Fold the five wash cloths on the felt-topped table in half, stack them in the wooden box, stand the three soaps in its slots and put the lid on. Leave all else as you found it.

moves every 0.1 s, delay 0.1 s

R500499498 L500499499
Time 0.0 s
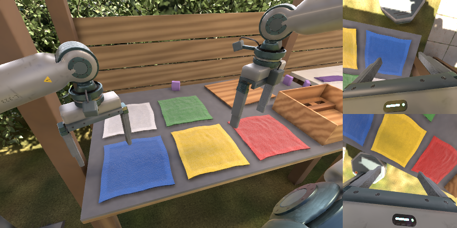C536 R561582357500600500582500558128e624493303 L453597334500600500418500442128e387546283 E465536

E490502
E465506
E431512
E399518
L500499498 E380521
E378522
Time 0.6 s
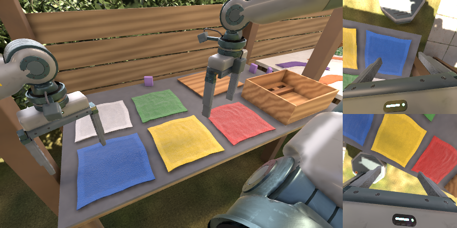C538 R532581367500600500567500574128e604492328 L431596322500600500433500426128e378545257 E452538

E395519
E428513
hold
hold
hold
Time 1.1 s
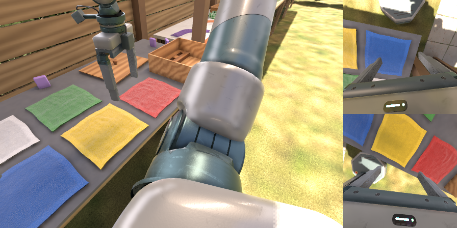C543 R462579366500600500524500597128e544490366 L394594278500600500476500403128e378543196 E424543

hold
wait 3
R500497499 L501497499
R500493499e498495501 L501494499e500495501
R501488499e498489501 L501488499e500490501
R501481499e498482502 L501482499e500483501
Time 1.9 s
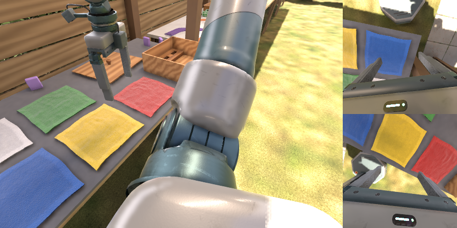C543 R459579365500600500522500598128e541490367 L393594276500600500478500402128e379542194 E423543

R501476499e498477502 L501476498e500477501
R501470499e498473501 L501470498e500473501
R501465499e499471500 L500465499e501469501
R501465498e499471500 L500466499e501469501
R501468498e498472501 L501468499e500471501
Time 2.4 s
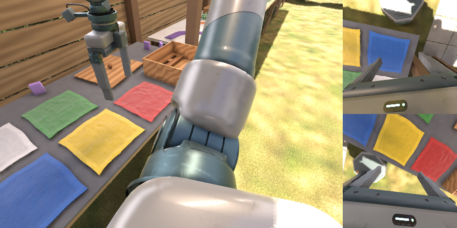C543 R459578365500600500522500598128e541490367 L393593276500600500478500402128e379542194 E423543

R501469498e498472501 L501469499e500471501
R501471499e498472501 L501471499e500473501
R501470499e498472501 L501470499e500472501
R501471499e498472502 L501472499e500473501
R501470498e497472502 L501471498e500472501
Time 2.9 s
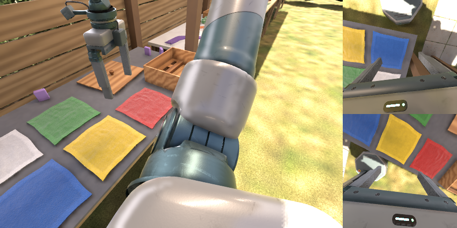C543 R459577365500600500522500598128e542490366 L393592276500600500478500402128e379542194 E423543

R501470498e497472502 L501470498e500472501
R501469498e498471501 L501469498e500472501
R501470499e497472501 L501470499e500472501
R501470499e498472501 L501471499e500472501
R501471499e498473501 L501471499e500472501
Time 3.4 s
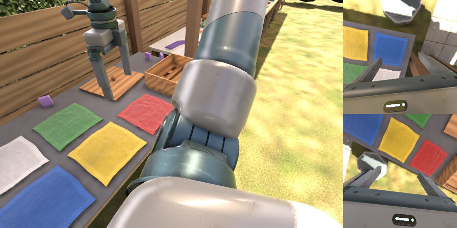C543 R459577365500600500522500598128e542490366 L393592276500600500478500402128e379542194 E423543

R501472499e497473502 L501472499e500473501
R501471499e497472502 L501471499e500473501
R501470498e497471502 L501470499e500472501
R501470498e497471502 L501470498e500471501
R501470498e497471502 L501470498e500471501
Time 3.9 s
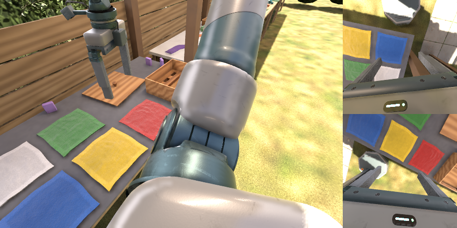C543 R459577365500600500522500598128e542490366 L393592276500600500478500402128e379542194 E423543

R501469499e497471501 L501469498e500471501
R501470499e498472501 L501470499e500472501
R501473499e497473502 L501473499e500474501
R501478498e496476504 L501479499e500478501
R501485498e496482504 L501485499e500484501
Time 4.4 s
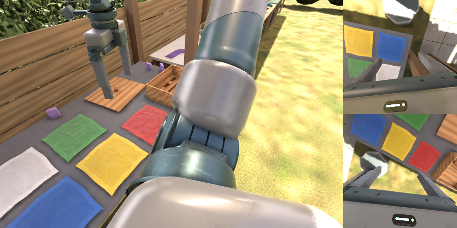C543 R459577365500600500522500598128e542490366 L393592276500600500478500402128e379542194 E423543

hold
hold
hold
hold
R501497499 L501498498 B500499499
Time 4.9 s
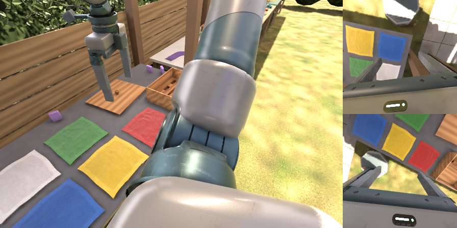C543 R459580365500600500522500598128e541490367 L393594276500600500478500402128e379543194 E423543

B500494496
R501498499 B499486491
B499475484
B498465477
B497456471
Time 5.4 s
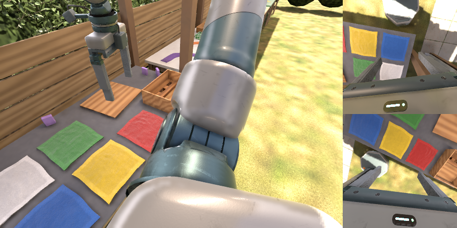C543 R459579366501600501522499598128e541490368 L394594277500600500478501402128e380543193 E423543

B496450467
B496444463
B496441461
B496439460
B496440460
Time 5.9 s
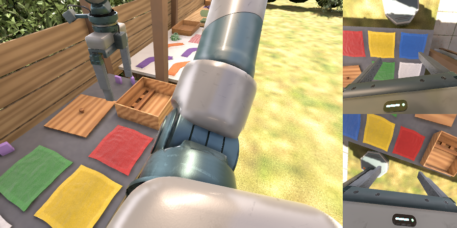C543 R459579365500600500522500598128e539490364 L394594276500600500478500402128e379543189 E423543

B495441460
B496445463
B496449466
B497456471
B498464476
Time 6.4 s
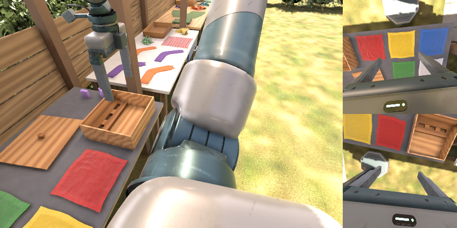C543 R459579365500600500522500598128e539490364 L393594275500600500478500402128e379543188 E423543

B499474483
B499484489
hold
hold
hold
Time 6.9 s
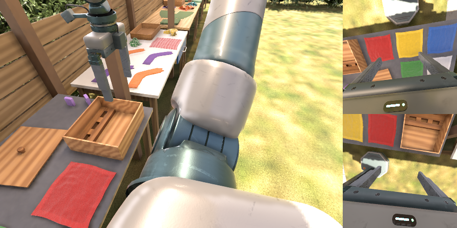C543 R459579364500600500522500598128e541490366 L393594275500600500478500402128e379543192 E423543

hold
hold
hold
hold
hold
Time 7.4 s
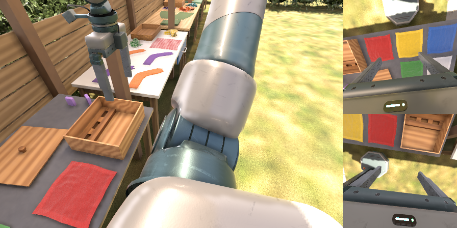C543 R459579365500600500522500598128e541490367 L393594276500600500478500402128e379543193 E423543

hold
E502500
L501499499 E517502
E543506
E576511
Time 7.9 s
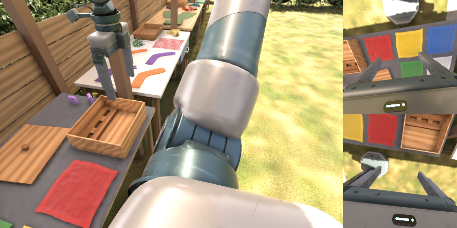C543 R463579366500600500525500597128e546490366 L395594279500600500475500403128e378543197 E424543

E608516
E634520
E652523
E659524
E656523
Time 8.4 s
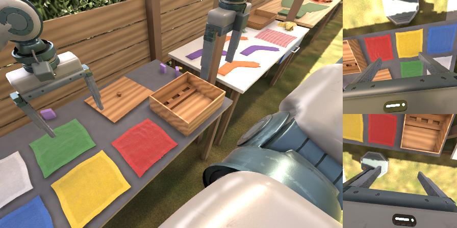C549 R549577364500600500576500565128e616488316 L443592332500600500424500435128e382541274 E459548

E641521
E618517
E586513
E551507
hold
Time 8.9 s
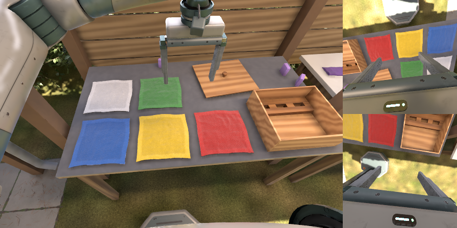C554 R621575308500600500600500506128e645486229 L517590347500600500400500495128e434539338 E497554

hold
hold
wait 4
L498502501500498500500
L496508507500493499500
L493518515499486497500e492520502
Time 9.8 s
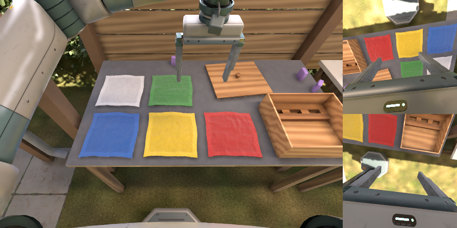C555 R625575301500600500600500500128e645486222 L523590346500600500400500500128e440539342 E500554

R499499499 L489529525499478496500e486532502
L484542533498470495500e479541502
L478555540498463495500e476551499
L470566544498457496500e470555496
L462577545498452497500e467562492
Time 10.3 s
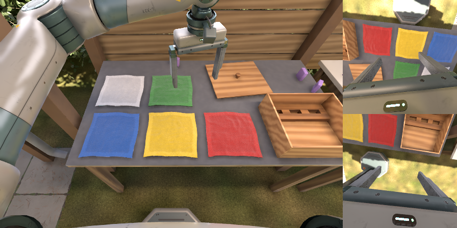C555 R625575302500600500600500500128e645486222 L519603356505600498405504469128e433550342 E500554

L452586543498450498500e465565488
L445593538498449500500e463566483
L439596531498450502500e464564479
L436595523498453504500e467558477
L436589514499457505500e469553475
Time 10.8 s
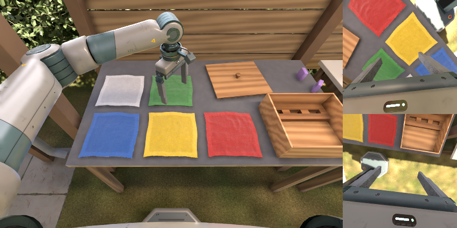C555 R625575301500600500600500500128e645486221 L501636373508600499445503416128e419576337 E500554

L440579507500463505500e473546476
L447566502500469505500e477538478
L458550499500477504500
L471533498500485503500
L483518498501492502500
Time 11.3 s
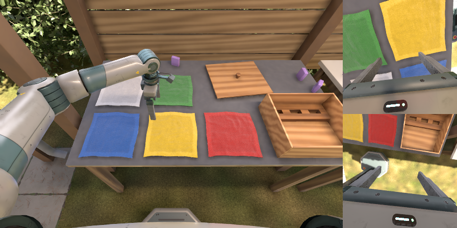C555 R625575301500600500600500500128e645486221 L479667377502600499493499400128e409593328 E500554

hold
hold
L499499499
hold
hold
hold
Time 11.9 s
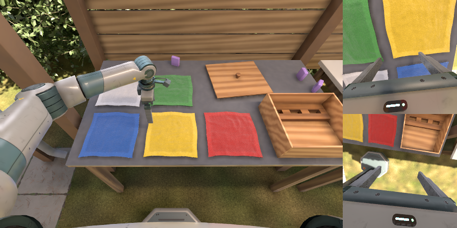C555 R625575302500600500600500500128e645486221 L475672377500600500500500400128e407595326 E500554

hold
L499498498
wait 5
R499500498
R500502498500501501500
R500505498500501502500e508510503
R501508498500501503500e511514503
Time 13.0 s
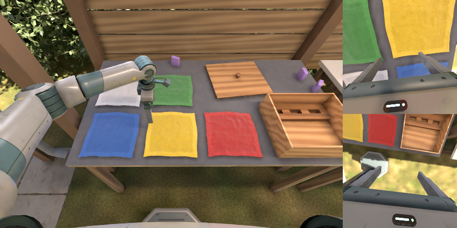C555 R625575301500600500600500500128e645486221 L475672376500600500500500400128e407595326 E500554

R501510498499502503500e514518503
R501513497499502504500e515522503
R501516497498502504500e517525503 L499499499
R500519497498502505500e518529505
R499521498498502505500e519532506
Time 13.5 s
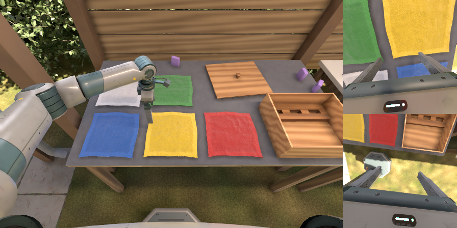C555 R626580301495600498600505498128e650494221 L475672376500600500500500400128e407595326 E500554

R498524498498502506500e520536507
R497526499497502507500e521540509
R495529500497502507500e521544512
R493532501497501507500e521549514
R490534503497501507500e520552516
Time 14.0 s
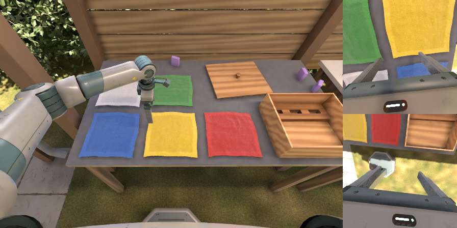C555 R626590301486599495599514495128e658508223 L475672376500600500500500400128e406595326 E500554

R488536505497499507500e519555519
R486537508496498507500e518558522
R484539512497496507500e515560527
R482541516498495507500e512562530
R480543520499492507500e509563533
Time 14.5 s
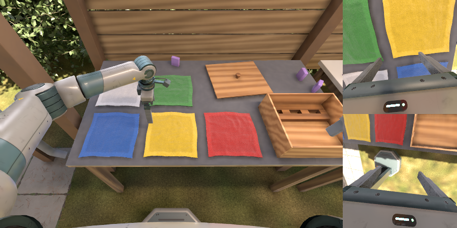C555 R621605304476597491597524495128e665529230 L475672376500600500500500400128e406595326 E500554

R479544525501490506500
R477545530502488506500
R475546534503486505500e497562545
R472547538505484505500e492562547
R470547540506482504500e487558551
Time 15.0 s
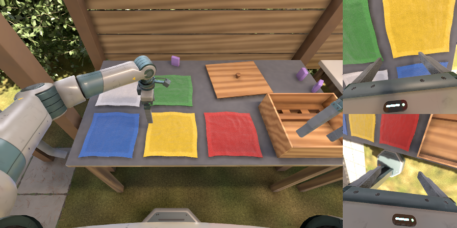C555 R613623314469594487594533508128e667553244 L475672376500600500500500400128e406595326 E500554

R466548542507481503500e483555552
R463547543507480502500e478552555
R459546543507479502500e474549555
R455543542507478501500e470546556
R452541541507478501500e466542556
